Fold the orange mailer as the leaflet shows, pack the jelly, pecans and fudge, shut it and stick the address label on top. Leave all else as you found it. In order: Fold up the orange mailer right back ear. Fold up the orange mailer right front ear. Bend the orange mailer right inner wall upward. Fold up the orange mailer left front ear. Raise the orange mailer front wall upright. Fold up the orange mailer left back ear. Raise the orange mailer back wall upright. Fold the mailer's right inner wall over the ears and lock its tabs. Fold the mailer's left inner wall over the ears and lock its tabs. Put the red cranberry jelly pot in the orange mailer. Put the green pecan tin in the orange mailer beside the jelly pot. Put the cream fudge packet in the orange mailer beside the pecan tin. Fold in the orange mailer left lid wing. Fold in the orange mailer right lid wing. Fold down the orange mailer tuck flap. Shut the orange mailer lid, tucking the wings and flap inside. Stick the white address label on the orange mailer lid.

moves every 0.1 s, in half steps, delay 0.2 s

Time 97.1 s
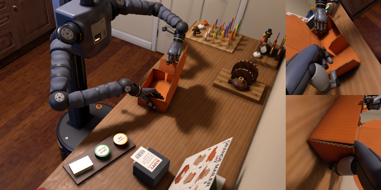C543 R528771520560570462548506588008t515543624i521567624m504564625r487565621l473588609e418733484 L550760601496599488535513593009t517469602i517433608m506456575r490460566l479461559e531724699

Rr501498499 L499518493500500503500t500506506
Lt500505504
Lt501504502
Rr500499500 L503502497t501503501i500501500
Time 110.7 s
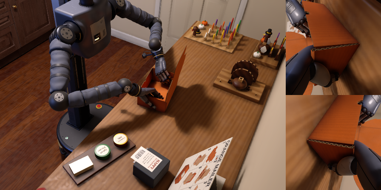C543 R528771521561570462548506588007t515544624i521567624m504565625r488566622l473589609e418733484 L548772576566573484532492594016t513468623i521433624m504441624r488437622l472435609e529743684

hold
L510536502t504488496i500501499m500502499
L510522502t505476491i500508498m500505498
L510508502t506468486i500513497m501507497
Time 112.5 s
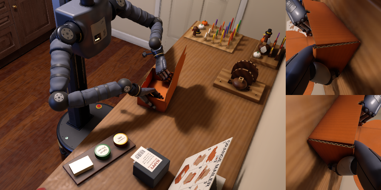C543 R528771521561570462547506588007t515544624i521567624m504565625r488565622l473589609e417733484 L549770577568572485531491595005t517463623i520443623m504444625r488443622l473441609e530742684

L500528497t498474488m500509496
L502528499t499471486i500504499
Lt504467483i500507497
Lt505466482i500508496m501510495
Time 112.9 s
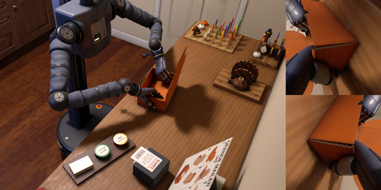C543 R528771521561570462548506588007t516543624i521567624m504565625r488565622l473589609e418733484 L549771577567572485531492595005t515463623i520443622m504445625r488443622l473441609e529743684

hold
Lt504469484i500506498m501509496
L502530499t503475489i500502500m501507497
L502536499t503479491i500500501m501506497
L502542499t502482493i500498500m501505498
L503546500t502484494i500498500m500504498
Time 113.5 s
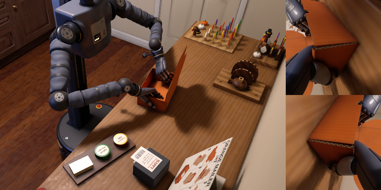C543 R528771521560570462548506588007t515543624i521567624m504565625r488565622l473589609e418734484 L549771577567572485531491595004t515463623i520444622m504445625r488443622l473441609e529743684

L503550500t502485495i500497501
L506552500t503485495i500497501m500503499
L506552500t503486496
L507552502
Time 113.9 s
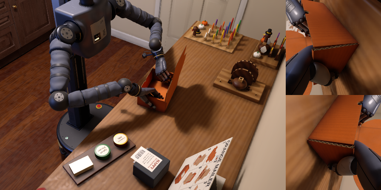C543 R527771521560570462548506588008t515543624i521567624m504565625r488566622l473589609e418734484 L548772577566573484531492595007t513465624i520442623m504445624r488443622l473441609e529743684

L507552502t504486496i500499500m500501499
L507550502
L508536504
L508522504t504486496m500501500
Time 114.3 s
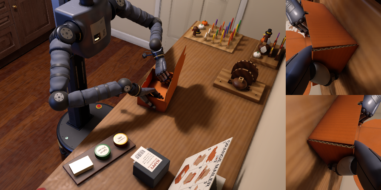C543 R527771521560570462548506588007t515543624i521567624m504565625r488566622l473589609e418734484 L548773576565574484532492594009t512467624i520440623m504447624r488443622l473441609e529743684

L508510501
L506504500i500499500
L506504500
Lt501488496
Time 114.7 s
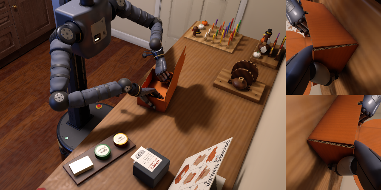C543 R528771521560570462548506588007t515543624i521567624m504565625r488566622l473589609e418734484 L548772577566574485532491594009t513466624i520439623m504445624r488443622l473441609e530743684

L503506500t500488496
Lt499488496
Rt501510496m500498499 Lt499491497
Rt500503499m500499500r500499500l500501500 Lt500497499m500501500
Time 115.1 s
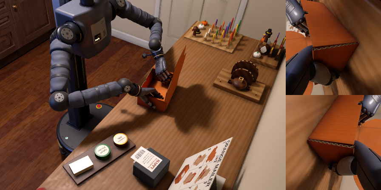C543 R528771521560570462548506588007t516544624i521567624m504565625r488566622l473589609e417734484 L549771577568572484531491595009t516466624i520438623m504445625r488443622l473441609e529743685

Rt500499500i500501500m500501500r500501500 L503508500t500501500i500499500m500499500r500499500l500499500
Rt500498500i500502500m500502500r500503500l500502499 Lt500502500i500498500m500498500r500497500l500497500
Rt500497500i500504500m500504500r500504500l500503499 Lt500503500i500496500m500496500r500496500l500496500
Rt500496500i500505500m500505500r500505500l500504498 Lt500503500i500495501m500495500r500495500l500495500
Rt499483500i500507501m500506501r500505500l500505498 Lt499508500i500492501m500488500r500490500l500491500
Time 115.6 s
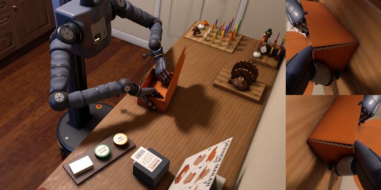C543 R528771521561570462547506588011t516541625i521568624m504566625r488567622l473589609e417734484 L548771576568571483532492594012t516468624i520437623m504444625r488442622l473440609e529743685

Rt499481499i500505501m500502500r500501500l500502499 Lt499508499i500494501l500491500
Rt500483499i500501501m500499501r500499500l500502499 Lt499508500i500498501
Rt500495499i500497500m500498500l499500500 Lt499504500i500502501
Rt500501500i500495500l500498501 Lt500499500
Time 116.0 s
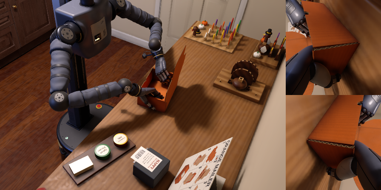C543 R528771521561570463547506588031t515528625i521575625m504572625r488572622l473592608e417734484 L548771576568571483532492594028t515475624i520430624m504434625r488432622l473431610e529743685

Ri500495500l499500500
Rl500496500 Li501500500
Rt500501500l500494500
hold
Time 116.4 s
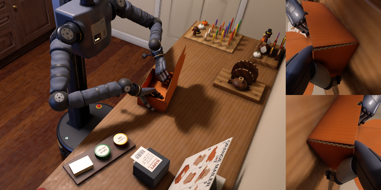C543 R528771521561570463547506588032t515523624i521571625m504570625r488570622l473589609e417734484 L548771576568571483532492594031t515477624i520431625m504431625r488430622l473428609e529743685

Rl500494499
R503518495497498497500l499495499
R505516496496490495500l500494500 L504506502
R506512498496482495500l500494500 L504502502
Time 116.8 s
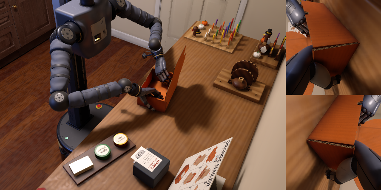C543 R528771521561570463547506588031t515524624i521570625m504570625r488570622l473582610e417734484 L548771576568571483532492594030t515476624i521431625m504431625r488430622l473428609e529743685

R507510496496478495500l500494500 L504500502
R507506496498478494500l500496500 L503498503
R505502493499486496500 L503496500
R502500493 L502494499
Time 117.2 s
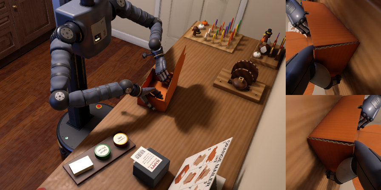C543 R529771522565569469537506593031t515524624i521569625m504570625r488570622l473573609e418731483 L549771576568571483532492594030t515476624i521431625m504431625r488430622l473428609e529743685

R502496496 L502492499
R500488497 L500486500
R498466501 L500466500
R498450501 L500450500
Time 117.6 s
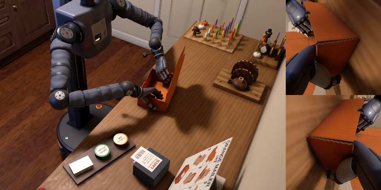C543 R529770522567569472532507594031t515524624i521569625m504570625r488570622l473572609e419729482 L549769576568571483532492594030t515476624i521431625m504431625r488430622l473428609e529742685

R498464501 L498464501
R498488501
hold
hold
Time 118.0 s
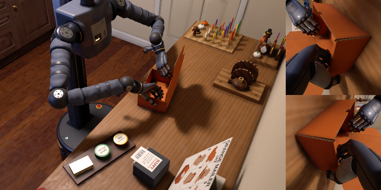C543 R529762522568568473532506595031t515524624i521569625m504570625r488570622l473572609e418726481 L549761577568571482533492594030t515476624i521431625m504431625r488430622l473428609e532739684

hold
hold
hold
R499500498 L497500500
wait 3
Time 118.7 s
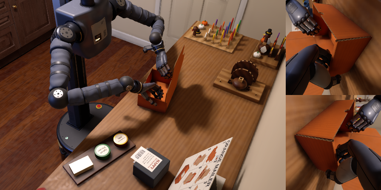C543 R529762522568568473532506595031t515524624i521569625m504570625r488570622l473572609e418726481 L549761577568571482533492594030t515476624i521431625m504431625r488430622l473428609e532739684

R500496500 L500498500
R500486500e502484499 L500486500e501484502
R500472500e503468500 L500472500e501468502
R498460501e503460500 L500460500e501458502
R498452501e502458499 L498450501e502456499
